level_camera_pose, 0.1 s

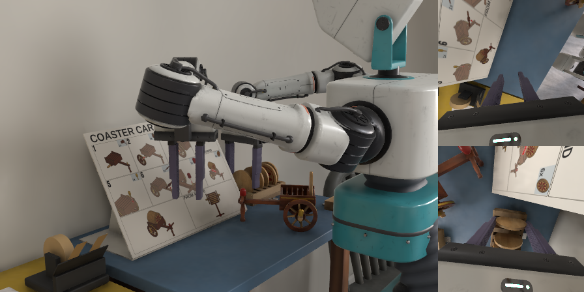R 67 432 1523, -1 100 0, -78 0 63, 80. L -70 344 1122, 0 100 0, 99 0 -15, 40. Camera 492, 0 21 98, 100 1 0
R517608631499600500422500563080 L482586530500600500599500485040

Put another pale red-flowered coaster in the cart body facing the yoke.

R517603631499600500422500562067
